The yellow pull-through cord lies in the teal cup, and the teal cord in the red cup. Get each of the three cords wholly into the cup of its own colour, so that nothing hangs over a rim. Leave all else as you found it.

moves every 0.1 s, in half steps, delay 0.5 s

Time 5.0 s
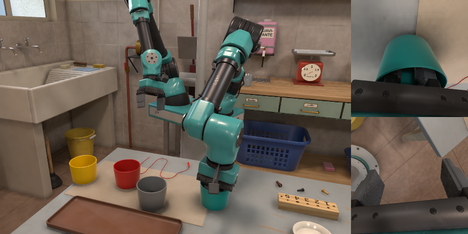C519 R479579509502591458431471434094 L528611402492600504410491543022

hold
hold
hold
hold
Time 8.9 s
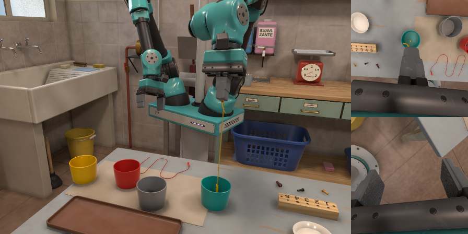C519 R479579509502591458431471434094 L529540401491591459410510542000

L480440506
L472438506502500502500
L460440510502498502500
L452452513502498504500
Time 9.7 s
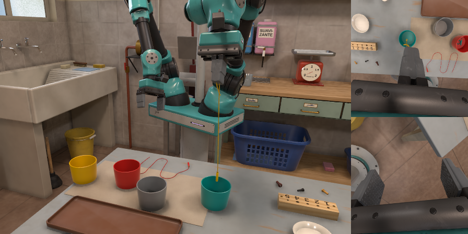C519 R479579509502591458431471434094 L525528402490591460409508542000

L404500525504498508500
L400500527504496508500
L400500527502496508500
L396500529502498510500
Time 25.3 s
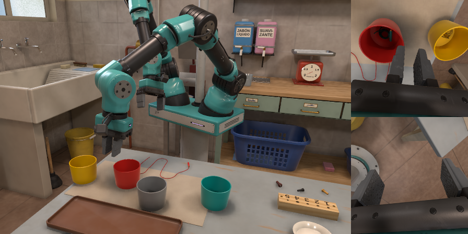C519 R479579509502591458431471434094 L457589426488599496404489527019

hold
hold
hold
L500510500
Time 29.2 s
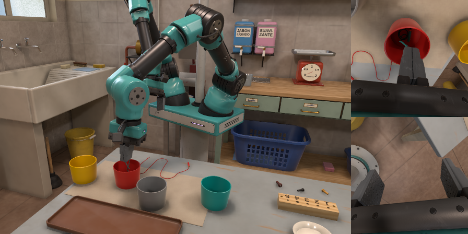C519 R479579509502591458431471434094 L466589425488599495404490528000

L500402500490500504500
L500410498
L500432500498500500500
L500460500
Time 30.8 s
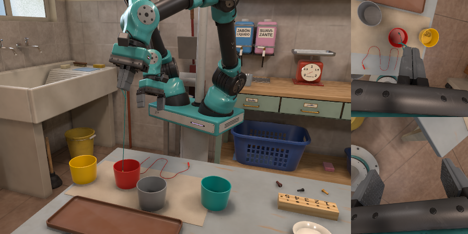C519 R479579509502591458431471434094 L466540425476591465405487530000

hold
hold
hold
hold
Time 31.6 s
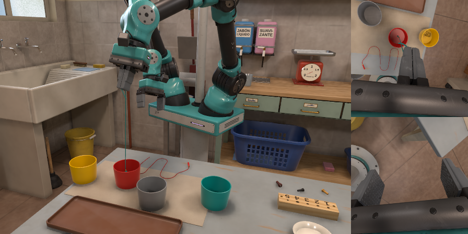C519 R479579509502591458431471434094 L466540425476591465405487530000

hold
hold
hold
hold
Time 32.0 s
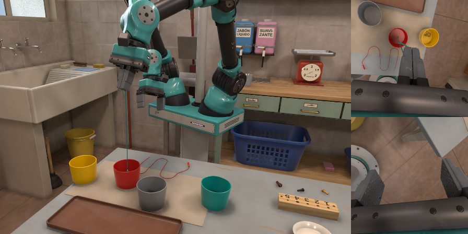C519 R479579509502591458431471434094 L466540425476591465405487530000

hold
hold
hold
hold
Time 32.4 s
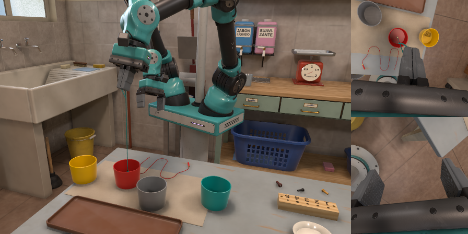C519 R479579509502591458431471434094 L466540425476591465405487530000

hold
hold
hold
hold
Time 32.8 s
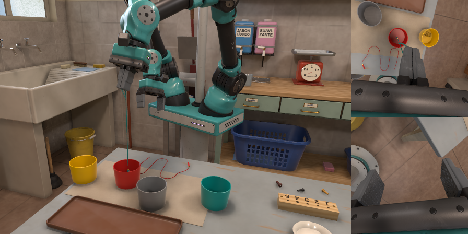C519 R479579509502591458431471434094 L466540425476591465405487530000

hold
hold
hold
hold
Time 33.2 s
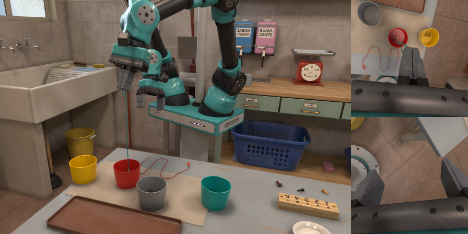C519 R479579509502591458431471434094 L466540425476591465405487530000

hold
hold
hold
hold
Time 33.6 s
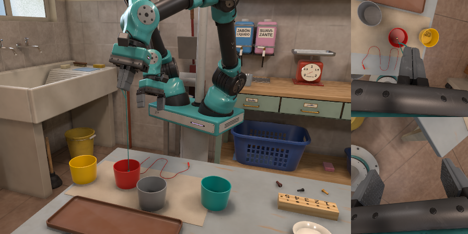C519 R479579509502591458431471434094 L466540425476591465405487530000

hold
hold
hold
hold
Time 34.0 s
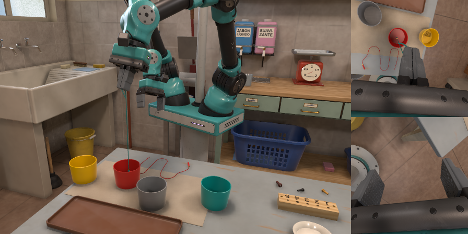C519 R479579509502591458431471434094 L466540425476591465405487530000

hold
hold
hold
hold
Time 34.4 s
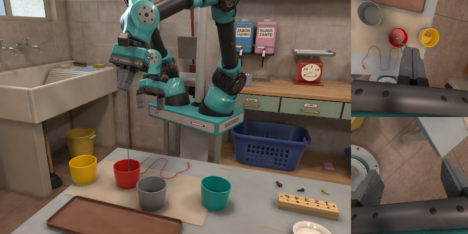C519 R479579509502591458431471434094 L466540425476591465405487530000

hold
hold
hold
hold
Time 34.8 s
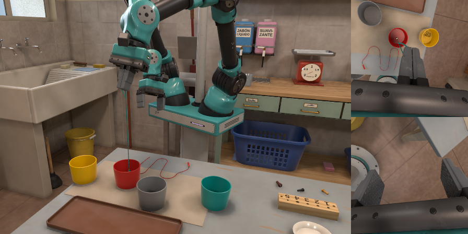C519 R479579509502591458431471434094 L466540425476591465405487530000

hold
hold
L504478498
L510456496
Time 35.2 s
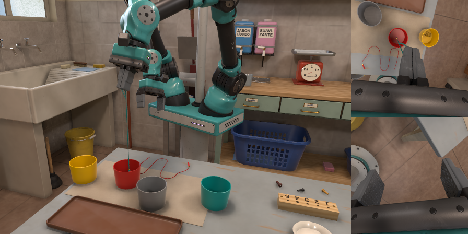C519 R479579509502591458431471434094 L466540425476591465405487530000

L518440494500500498500
L526440492
L538438488498500498500
L546448484498502496500
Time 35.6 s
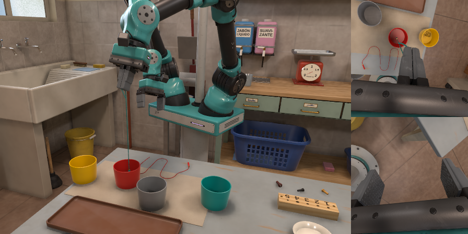C519 R479579509502591458431471434094 L466540425476591465405487530000

L556470479498502494500
L564490475498500494500
L576498473498500494500
L584500471498502494500
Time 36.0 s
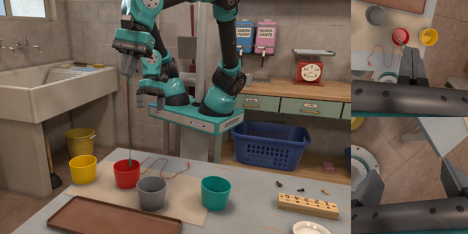C519 R479579509502591458431471434094 L470528423477591465405488530000

L592500467498502492500
L594502467498502492500
L592500467496502492500
L586500469496500494500
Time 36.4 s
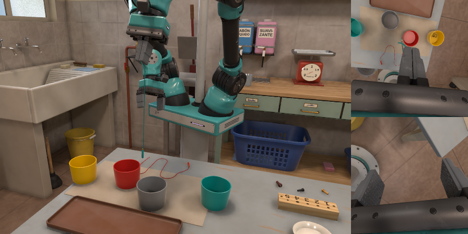C519 R479579509502591458431471434094 L482521419480591463405492531000

L576500473498500494500
L568498477498500494500
L558500479498502494500
L550502481498502496500
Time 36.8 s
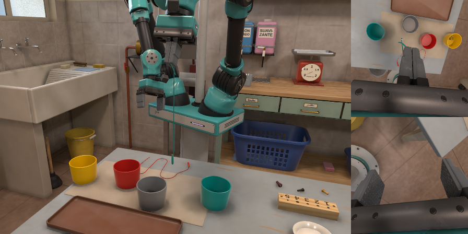C519 R479579509502591458431471434094 L501521412484591462405497532000

L540502486
L530500490498500498500
L520498492
L512500496500500498500
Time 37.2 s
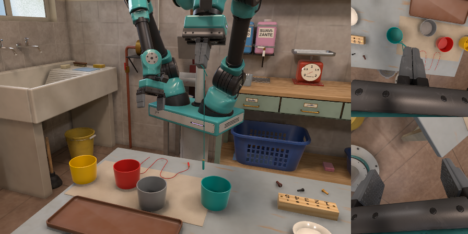C519 R479579509502591458431471434094 L518521406488591460406502533000

L506500498
hold
hold
hold
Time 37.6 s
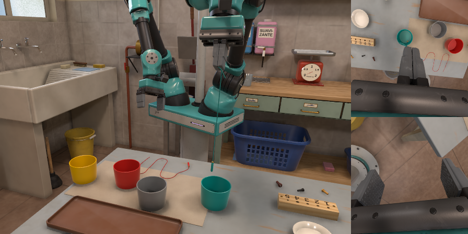C519 R479579509502591458431471434094 L527521402490591459406504534000

hold
hold
hold
hold
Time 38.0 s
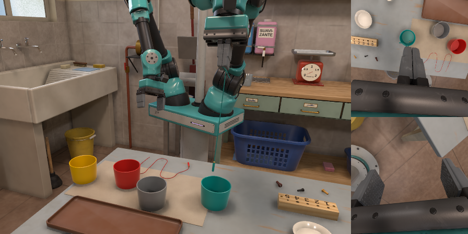C519 R479579509502591458431471434094 L529521402490591459406505534000

hold
hold
hold
hold
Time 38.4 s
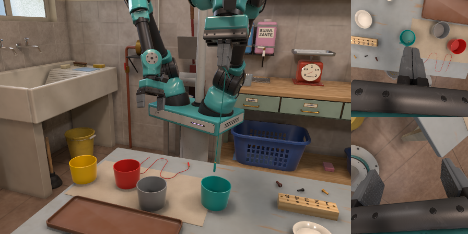C519 R479579509502591458431471434094 L529521402490591459406505534000

hold
hold
hold
hold
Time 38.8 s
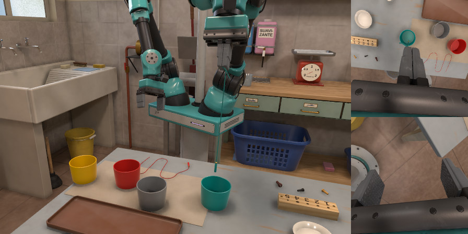C519 R479579509502591458431471434094 L529521402490591459406505534000

hold
hold
hold
hold
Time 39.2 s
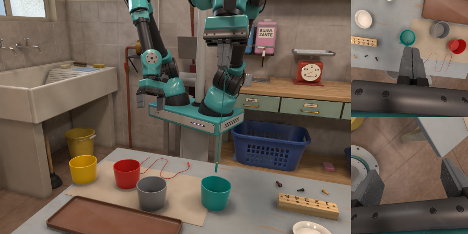C519 R479579509502591458431471434094 L529521402490591459406505534000

hold
L500514500
L500532500
L500560500
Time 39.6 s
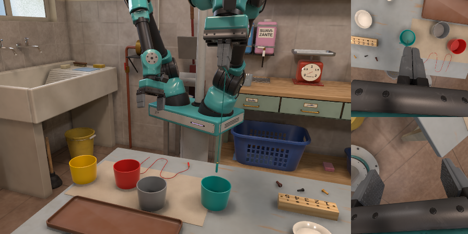C519 R479579509502591458431471434094 L529521402490591459406505534000

L500580500502500500500
L500596500
L500598500
L500600500502500500500
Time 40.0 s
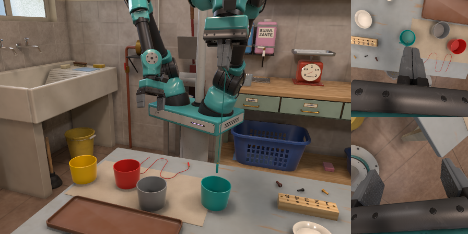C519 R479579509502591458431471434094 L529522402490591459406505534000

L500598500
L500602500502500498500
L502600502
L500600500
